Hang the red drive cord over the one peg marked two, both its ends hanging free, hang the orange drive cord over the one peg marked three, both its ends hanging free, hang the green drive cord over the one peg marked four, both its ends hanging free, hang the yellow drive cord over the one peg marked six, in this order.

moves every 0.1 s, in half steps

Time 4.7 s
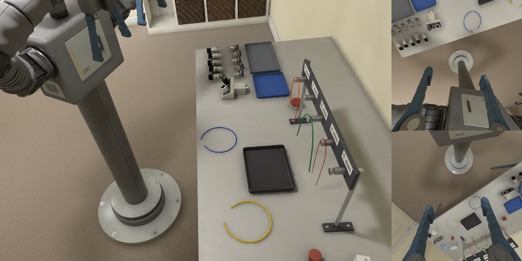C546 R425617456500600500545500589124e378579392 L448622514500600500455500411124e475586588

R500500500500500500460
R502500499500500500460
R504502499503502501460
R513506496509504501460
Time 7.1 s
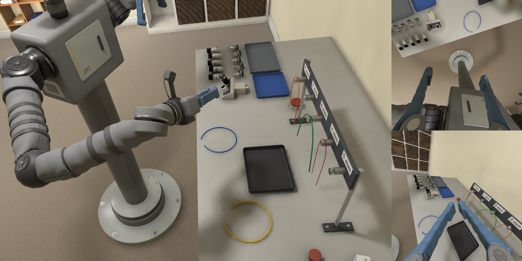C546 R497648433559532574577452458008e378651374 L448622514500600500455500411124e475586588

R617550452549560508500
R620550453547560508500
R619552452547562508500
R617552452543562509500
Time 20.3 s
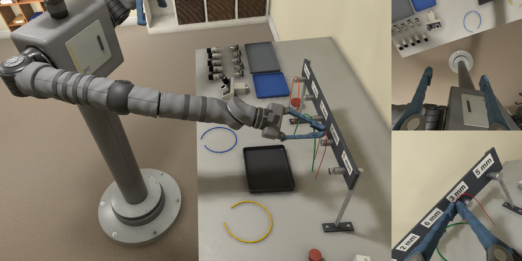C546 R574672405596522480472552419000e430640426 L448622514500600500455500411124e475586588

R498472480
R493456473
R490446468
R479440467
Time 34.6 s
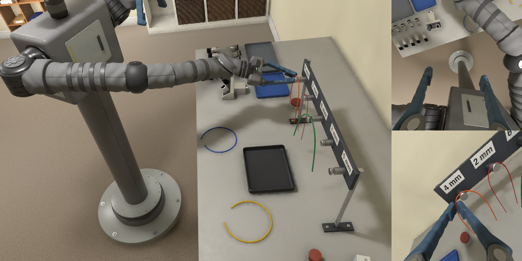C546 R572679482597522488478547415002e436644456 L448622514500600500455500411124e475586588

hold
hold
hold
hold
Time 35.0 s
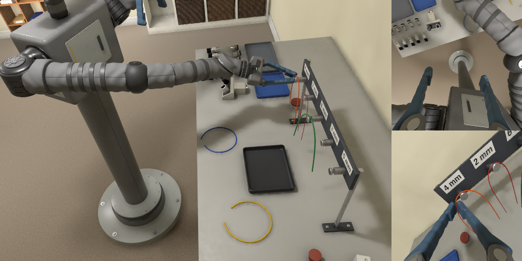C546 R572679482597522488478547415002e436644456 L448622514500600500455500411124e475586588

hold
hold
R501498502502500499500
R501496502504500499500
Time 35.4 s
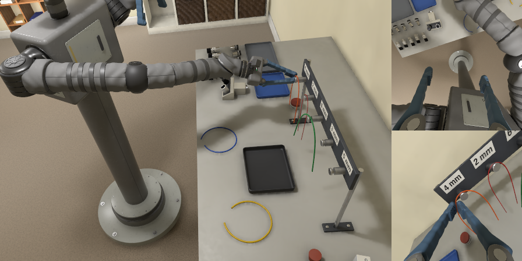C546 R572679482597522488478547415002e436644456 L448622514500600500455500411124e475586588

R499490504508500499500
R495484506513498500500
R487480504517498501500
R477478505519498500500
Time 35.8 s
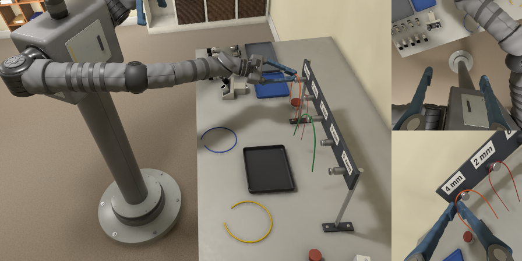C546 R572678482597523490479552417002e436643453 L448622514500600500455500411124e475586588

R464478499517498501500e495472430
R453478496516498499500e492472421
R447482479
R448482462
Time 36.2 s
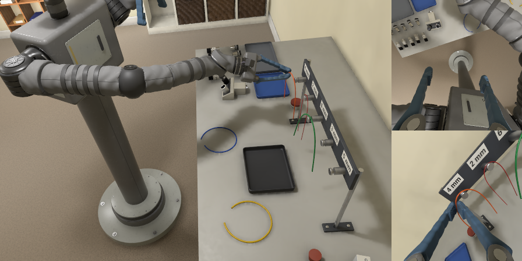C546 R566675482597524492479559422002e435639442 L448622514500600500455500411124e475586588

R455480437
R463478415
R476474392
R488470378
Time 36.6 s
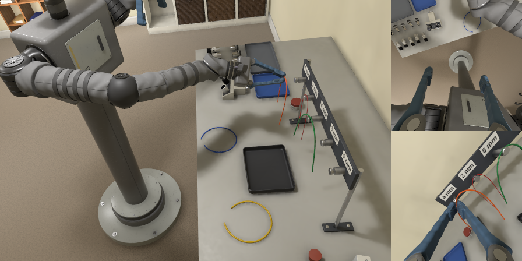C546 R559672473597523493480560423002e431636427 L448622514500600500455500411124e475586588

R497468367e465464417
R504466360
R504464356
R504466356
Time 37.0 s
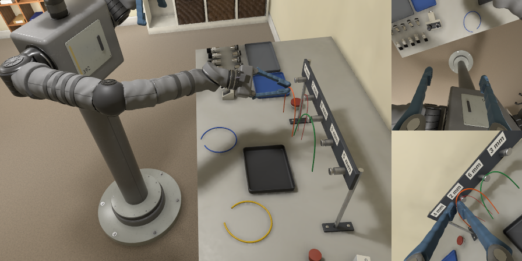C546 R559666450597523493480560422002e425631414 L448622514500600500455500411124e475586588

R504464356
R504466356
R506464355
R507466357
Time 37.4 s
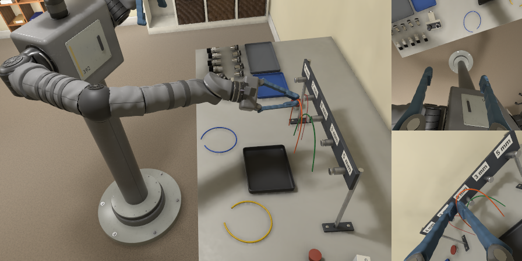C546 R560661428597523493480560422002e420627405 L448622514500600500455500411124e475586588

R511466362500502500500
R516468367499504496500
R526470383498510492500
R537476400496514489500
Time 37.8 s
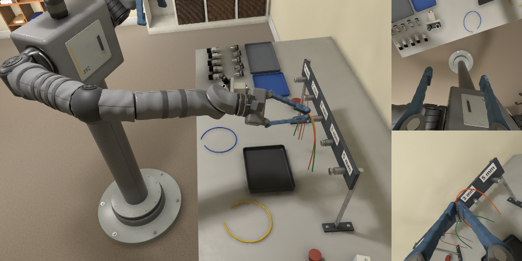C546 R562656407597522491479560423002e417625403 L448622514500600500455500411124e475586588

R548486428496516487500
R556500453496516487500
R555518480496514489500
R549536503498512492500
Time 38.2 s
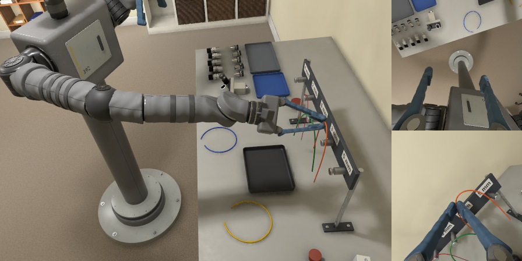C546 R570654397597516484478560423002e424632411 L448622514500600500455500411124e475586588

R537554524499504498500
R525566538501498504500
R513570542502492508500
R505570542504488511500
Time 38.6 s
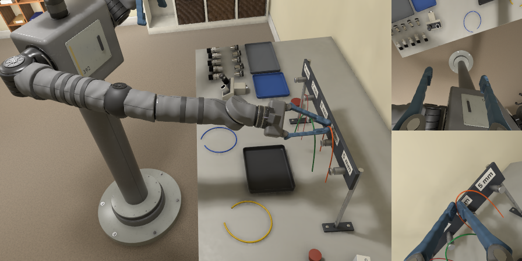C546 R575662401597516483477560423002e429641424 L448622514500600500455500411124e475586588

R500560538504488511500
R498552534504488511500
R497538522
R499524515502494506500
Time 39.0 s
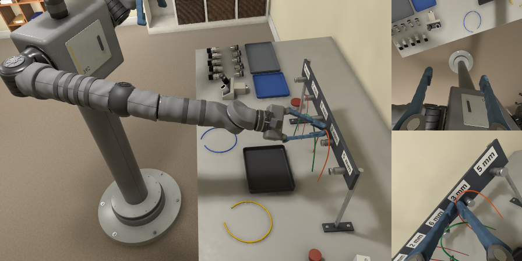C546 R575672407597522490478560423002e430643427 L448622514500600500455500411124e475586588

R499514509
hold
hold
hold
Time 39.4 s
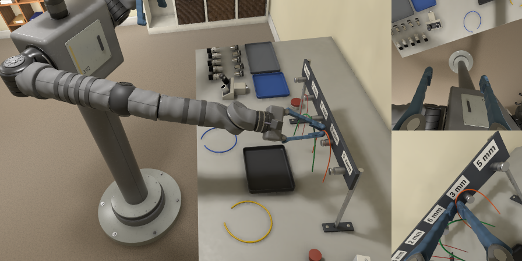C546 R575673408597523491479560423002e431643427 L448622514500600500455500411124e475586588

R500500500
hold
hold
hold
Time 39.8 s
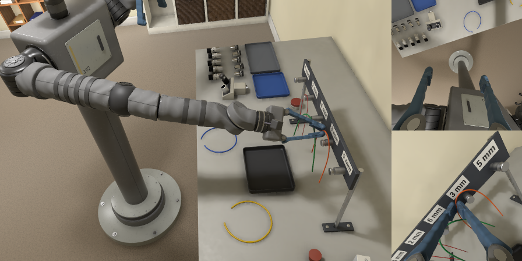C546 R575674408597523491479560423002e431643427 L448622514500600500455500411124e475586588

hold
hold
hold
hold
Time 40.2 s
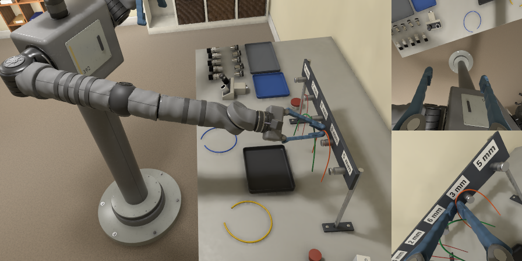C546 R575673408597523491479560423002e431643427 L448622514500600500455500411124e475586588

hold
hold
hold
hold
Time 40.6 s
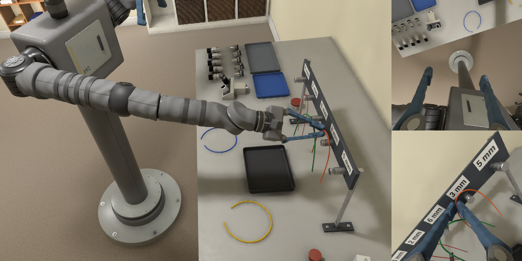C546 R575674408597523491479560423002e431643427 L448622514500600500455500411124e475586588

hold
hold
hold
hold
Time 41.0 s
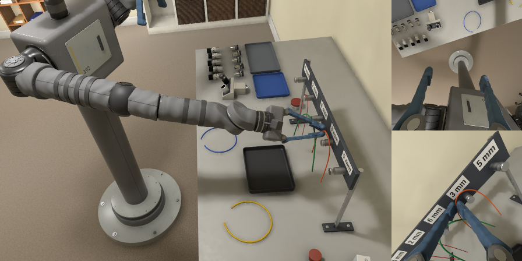C546 R575674408597523491479560423002e431643427 L448622514500600500455500411124e475586588

hold
hold
hold
hold
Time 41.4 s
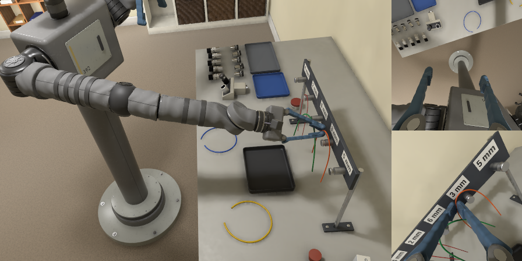C546 R575674408597523491479560423002e431643427 L448622514500600500455500411124e475586588

hold
hold
hold
hold
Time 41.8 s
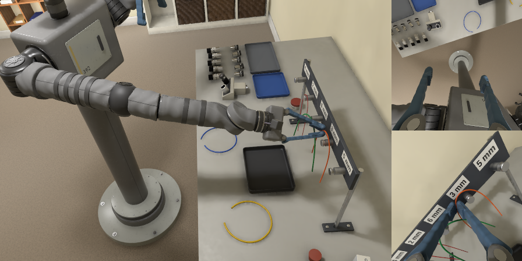C546 R575674408597523491479560423002e431643427 L448622514500600500455500411124e475586588

hold
hold
hold
R498502501
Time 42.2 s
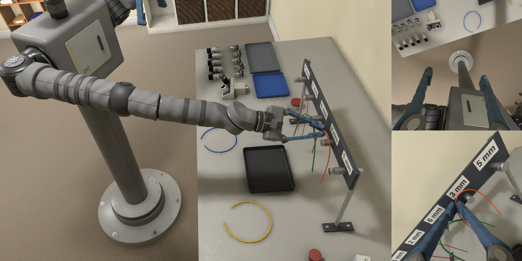C546 R575674408597523491479560423002e431643427 L448622514500600500455500411124e475586588

R497506499
R497514497498502501500
R496520495496504501500
R496526495494508500500
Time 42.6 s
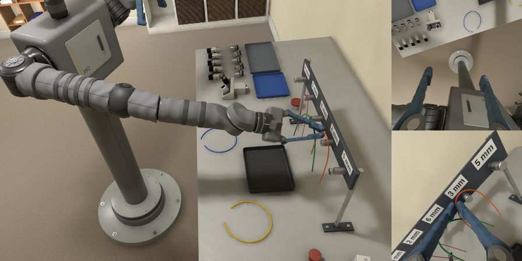C546 R574675408597523490478559423002e430644426 L448622514500600500455500411124e475586588

R498528494492510501500
R498524494492512501500
R501518497494510500500
hold
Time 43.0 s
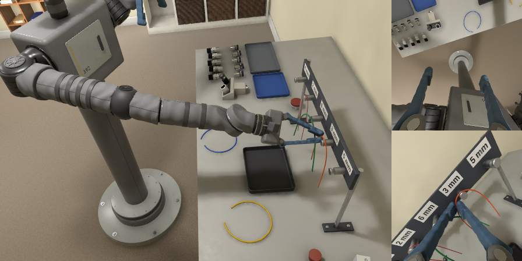C546 R574679407596523484474556422002e430647428 L448622514500600500455500411124e475586588

hold
hold
hold
hold
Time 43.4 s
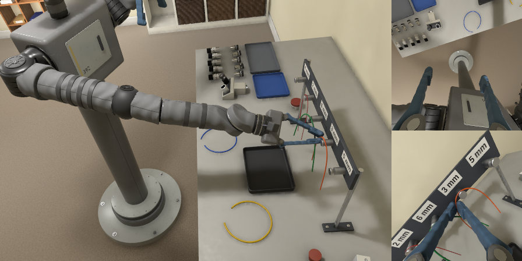C546 R574679407596523482473556422002e431647429 L448622514500600500455500411124e475586588

hold
hold
hold
hold
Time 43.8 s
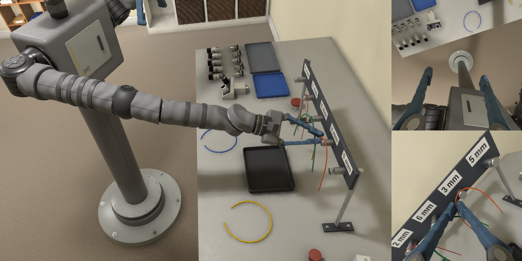C546 R574680407596523482473556422002e431647429 L448622514500600500455500411124e475586588

hold
hold
hold
R499500496490500501510
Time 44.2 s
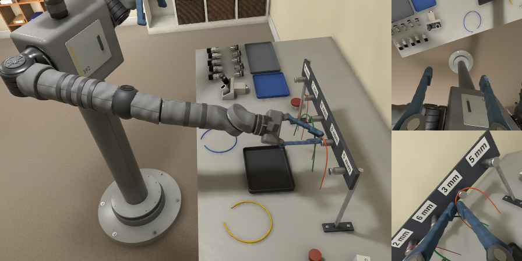C546 R574680407596523483473556422002e431647429 L448622514500600500455500411124e475586588

R498500494482500502500
hold
R501500497489500499500
hold
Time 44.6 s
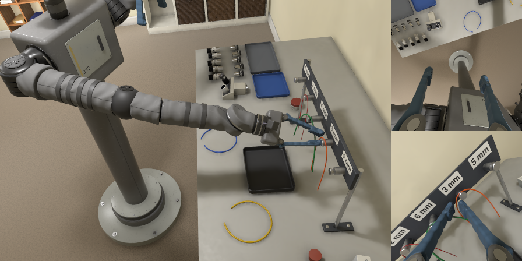C546 R574679406596522481472549418012e431648429 L448622514500600500455500411124e475586588

hold
hold
hold
hold
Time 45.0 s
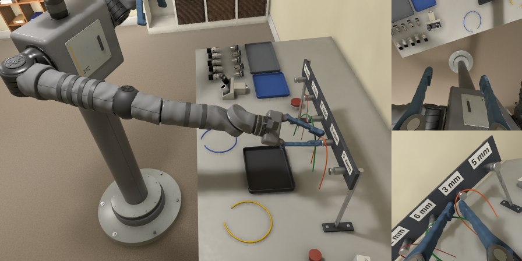C546 R574680406596521481472549417012e431648430 L448622514500600500455500411124e475586588

hold
hold
hold
hold
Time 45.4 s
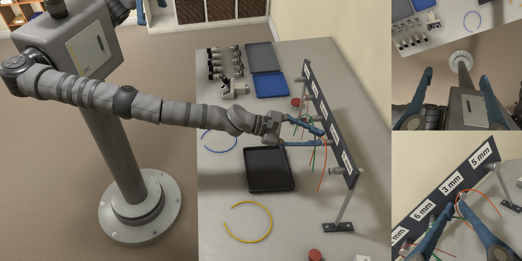C546 R574680406596521481473549417012e431648430 L448622514500600500455500411124e475586588

hold
hold
hold
hold
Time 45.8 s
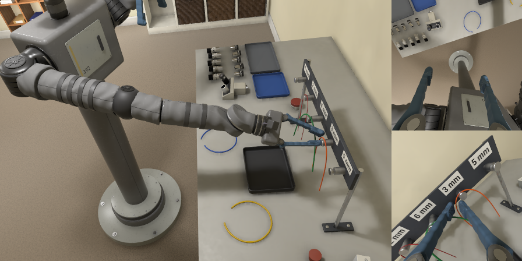C546 R574680406596521481473549417012e431648430 L448622514500600500455500411124e475586588

hold
hold
hold
hold
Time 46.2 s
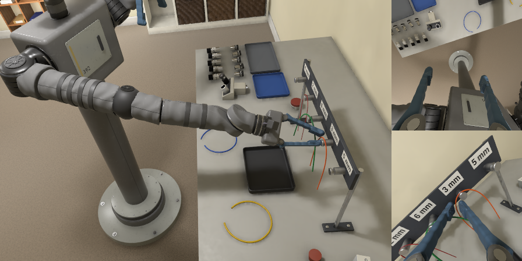C546 R574680406596521481473549417012e431648430 L448622514500600500455500411124e475586588

hold
hold
hold
R492498501
R484492501
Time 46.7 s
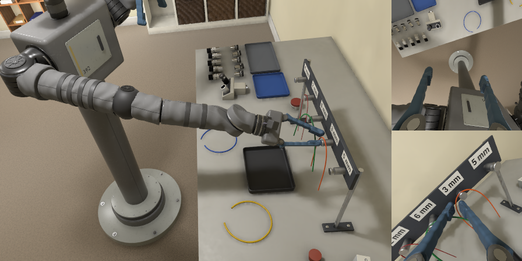C546 R574680406596521481472549417012e431648429 L448622514500600500455500411124e475586588

R467482502
R452476507
R432480517503494495500e440472377
R420488534506488487500
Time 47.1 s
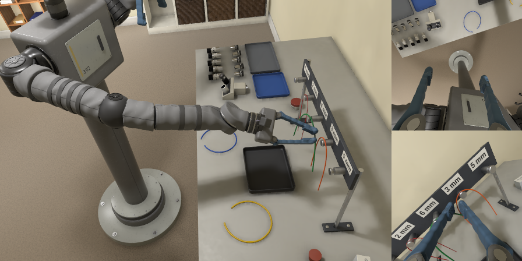C546 R568677407596521481473549417012e425643414 L448622514500600500455500411124e475586588

R436498569512482477500
R461504601516476472500
R486510616517476469500
R499512609514478472500
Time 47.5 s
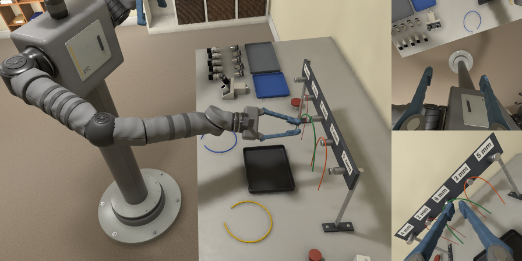C546 R560677420599510492487557419012e417652404 L448622514500600500455500411124e475586588

R501512584512482477500
R502510560508486485500
R501508535
R502504518503496495500
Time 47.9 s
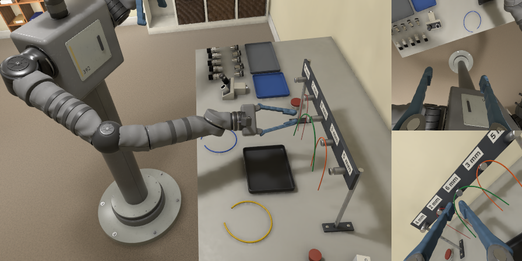C546 R561679430600502499499562421012e416662408 L448622514500600500455500411124e475586588

R501504508
hold
hold
R500500500
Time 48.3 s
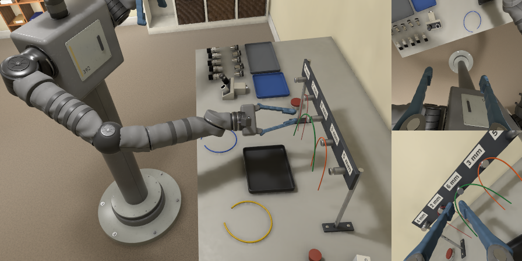C546 R561679432600500500500562422012e416664409 L448622514500600500455500411124e475586588

hold
R504498501503492501500
R507496502506486500500
R511494503508482499500
R514496506508480499500
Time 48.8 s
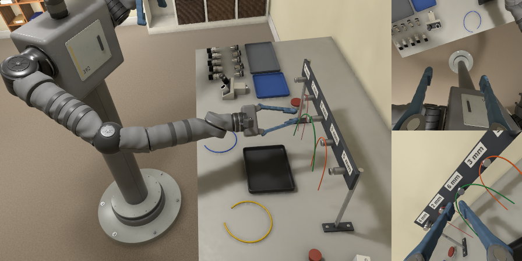C546 R562678432600500506505564423012e416665409 L448622514500600500455500411124e475586588

R517488514506480498500
R516496505504484501500e502568558
R520504498503490503500e509570581
R527512491
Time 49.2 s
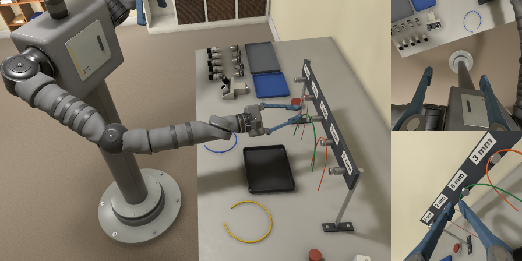C546 R565677433599499515512566426012e417673417 L448622514500600500455500411124e475586588

R527514493
R525512500
R518506503
R511502503
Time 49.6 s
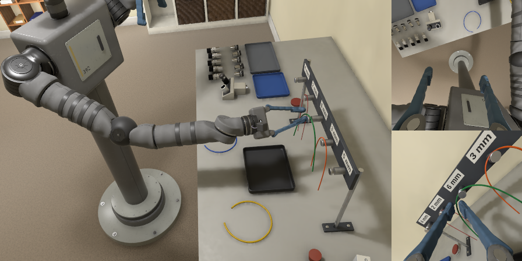C546 R568678433599500516512567427012e421676428 L448622514500600500455500411124e475586588

hold
hold
hold
hold
